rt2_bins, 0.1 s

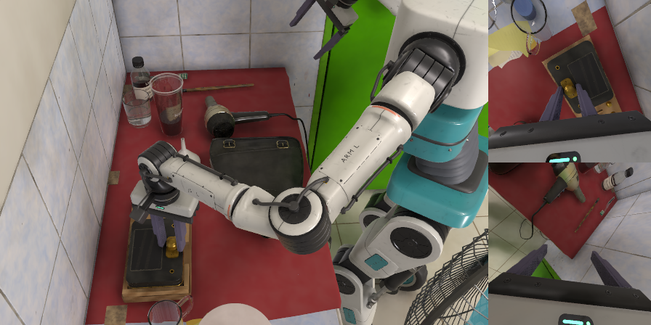R 458 -191 224, 50 4 -86, 84 -26 48, 112. L 404 519 84, 1 0 -100, 96 29 1, 34. Base. Camera -67 960 982, 38 -59 -72, -84 -55 1

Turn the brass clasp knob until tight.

0 128 128 128 128 128 128 32 128 128 128 127 129 170 187 128 128 128
